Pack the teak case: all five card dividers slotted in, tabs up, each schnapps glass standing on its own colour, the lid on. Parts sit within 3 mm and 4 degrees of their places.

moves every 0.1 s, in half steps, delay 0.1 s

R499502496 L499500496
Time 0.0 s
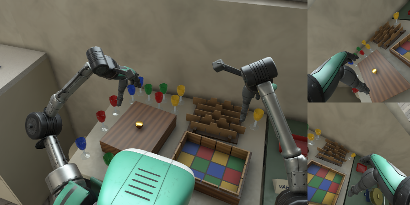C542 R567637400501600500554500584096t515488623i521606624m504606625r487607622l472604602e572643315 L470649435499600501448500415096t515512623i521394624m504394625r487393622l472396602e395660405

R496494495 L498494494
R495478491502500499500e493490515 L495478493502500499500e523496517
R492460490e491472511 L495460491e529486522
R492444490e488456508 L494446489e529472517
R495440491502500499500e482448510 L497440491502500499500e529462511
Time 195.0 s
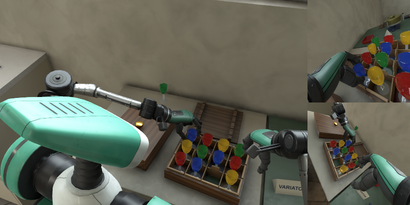C542 R566658366501600499481501598053t515513624i524580625m507581625r490541566l479539559e561652268 L529695425535593492410531469032t515478624i524431625m506431625r490457556l478458551e406642436

L499504496t500502500i500498500m500498500
Lt500503500i500498500m500498500
L497498497t500506500i500494500m500494500r500501501l500501501
L497478497t500508500i500491500m500491500r500503503l500500503
L495456504501498502500r500502506l501502505
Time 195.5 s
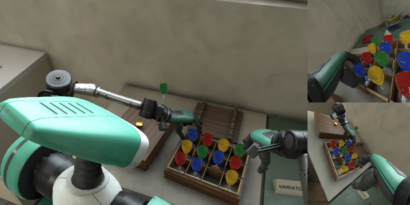C542 R566658366501600499481501598053t515513624i524580625m507581625r490541566l479539559e561652268 L529694425535593491410531469045t514484624i524424625m506424625r490459557l478459552e406641436

L487444529507498505500t501503500r500501504l500501503
L477446557511500507500i500498500r500500503l501502505
L469466585512502508500r500500502
L465488599510502510500r500500502l501501503e490502500
L463500606510500510500r500500502l500500502e495514504
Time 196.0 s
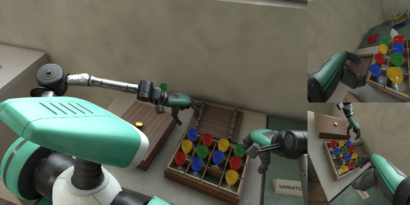C542 R566658366501600499481501598053t515513624i524580625m507581625r490541566l479539559e561652268 L524683439530595498408528471053t515487624i524419625m506420625r490460562l479461558e402634434

L463500606512500508500r500500502e502522506
L461502604513500510500r500500502e509528508
L463500603513502510500r500500502e514528507
L461504604513502510500
L463502606512502508500
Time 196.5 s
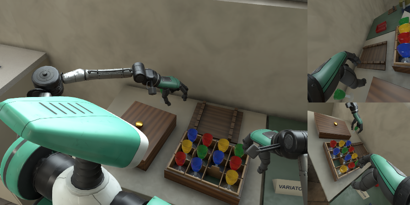C542 R566658366501600499481501598053t515513624i524580625m507581625r490541566l479539559e561652268 L515683467522597506406523475053t515487624i524419625m506420625r490460565l478461560e397637434

L461502604512500508500
L462500601513500510500
L463498600513500510500
L465500593510502510500e568522504
L473508568508500506500
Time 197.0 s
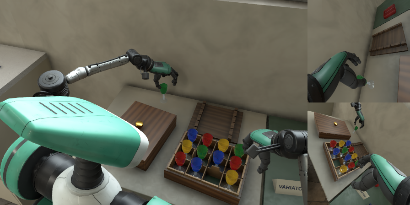C542 R566658366501600499481501598053t515513624i524580625m507581625r490541566l479539559e561652268 L505683494514598515404517477053t515487624i524419625m506420625r490460566l478461560e401642436

L483512540508500504500
L489512515
hold
L496500495
hold
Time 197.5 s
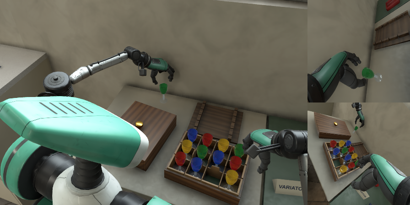C542 R566658366501600499481501598053t515513624i524580625m507581625r490541566l479539559e561652268 L502685503512598519404516478053t515487624i524419625m506420625r490460566l478461560e405644436

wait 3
L499498496
hold
L498498494
hold
hold
L495512491
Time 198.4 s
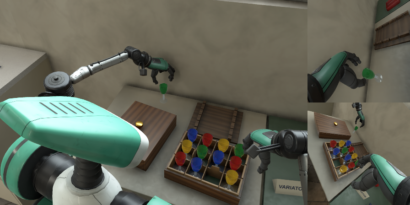C542 R566658366501600499481501598053t515513624i524580625m507581625r490541566l479539559e561652268 L503685503512598519404516478053t515487624i524419625m506420625r490460566l478461560e405644436

L495526488500500503500
L495540488
L498540491t500497500i500503500m500503500
L495538494t500495500i500505500m500505500
L496530495i500505500
